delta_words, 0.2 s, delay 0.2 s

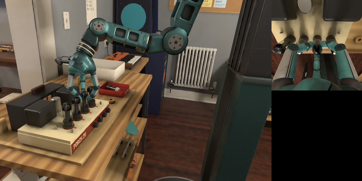R -177 291 647, -1 100 -1, 70 1 72, 21, tips 0 -17 151, 17 10 151, -17 10 150. Base. Camera 1223, 2 37 93, 100 -5 0

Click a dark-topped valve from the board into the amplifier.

R right 1 up 1 away 1 tipright 1 open 1t500499500i501500500m499500501 B500500500
